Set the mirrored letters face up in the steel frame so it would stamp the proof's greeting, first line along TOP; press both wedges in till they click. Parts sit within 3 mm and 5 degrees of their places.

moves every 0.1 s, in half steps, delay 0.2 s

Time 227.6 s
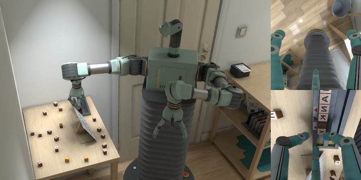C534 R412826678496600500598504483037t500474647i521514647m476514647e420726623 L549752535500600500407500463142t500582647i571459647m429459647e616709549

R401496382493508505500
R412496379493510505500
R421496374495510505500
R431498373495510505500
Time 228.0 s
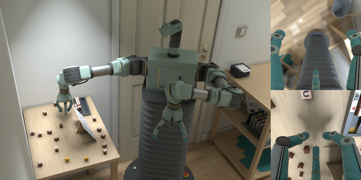C534 R393825659494600497597505478037t500474647i523513647m477514647e424725613 L548752534500600500407500463142t500582647i571459647m429459647e616709549

R442496369494510507500
R453496367492510507500e536518446
R462496365492510507500e538514449
R470496363492510507500
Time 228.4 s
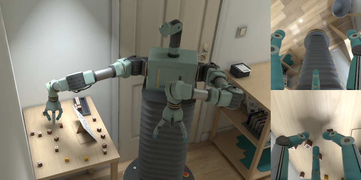C534 R381825635491599494596507472037t500474647i523513647m477514647e430728602 L549752535500600500407500463142t500582647i571459647m429459647e616709549

R479496358494510507500
R492496355494510507500
R503496353495510505500
R512496351493510505500
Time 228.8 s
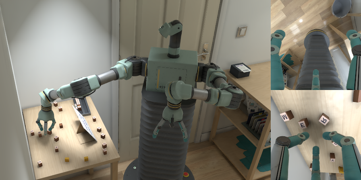C534 R375825610487599491593509465037t500474647i523513647m477514647e437731593 L549752535500600500407500463142t500582647i571459647m429459647e616709549

R520496349493508505500
R527496344492508507500
R533498346494510507500e558534457
R528508369e547540473
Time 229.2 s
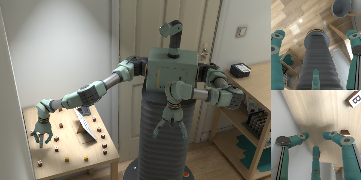C534 R377825583484598488591510460037t500474647i523513647m477514647e448735583 L549752534500600500407500463142t500582647i571459647m429459647e616709549

R519518402497506503500e524538491
R509518447e506534501
hold
R502498498498500502500
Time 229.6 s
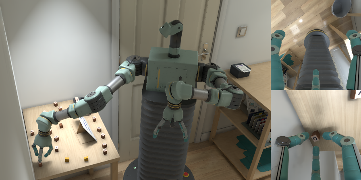C534 R381828560481597488589512456037t500474647i523513647m477514647e456741577 L549752534500600500407500463142t500582647i571459647m429459647e616709549

hold
hold
R503510503500496500500
R503524505500494500500
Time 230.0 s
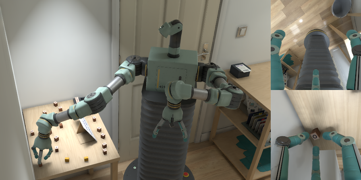C534 R381829559480597487589512455037t500474647i523513647m477514647e457743577 L549752535500600500407500463142t500582647i571459647m429459647e616709549

R503534505
R503528505
R503516503
hold
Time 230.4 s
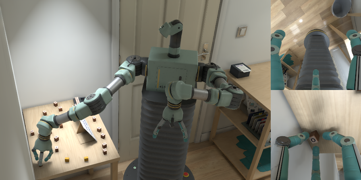C534 R381833559481597486590512458037t500474647i523513647m477514647e456745578 L549752535500600500407500463142t500582647i571459647m429459647e616709549

hold
hold
hold
R501498504
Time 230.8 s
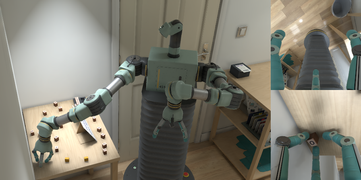C534 R381835559480597486590512458037t500474647i523513647m477514647e456747579 L549752535500600500407500463142t500582647i571459647m429459647e616709549

R501498504500498502500
hold
hold
hold
hold
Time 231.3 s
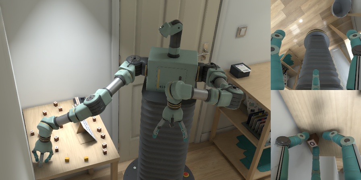C534 R381835559480597486590513458037t500474647i523513647m477514647e456747579 L549752535500600500407500463142t500582647i571459647m429459647e616709549

Rt500507500i492495500m507496500
hold
hold
hold
Rt500503499m503498499
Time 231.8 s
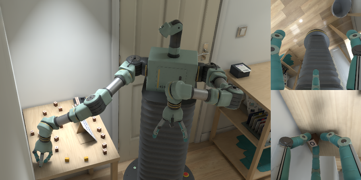C534 R381835559480597486590513458024t500479647i517510647m482511647e456747578 L549752535500600500407500463142t500582647i571459647m429459647e616709549

Rt500504498m504497499
Rt500504497m504495498
Rt500505497m505494497
Rm505493496
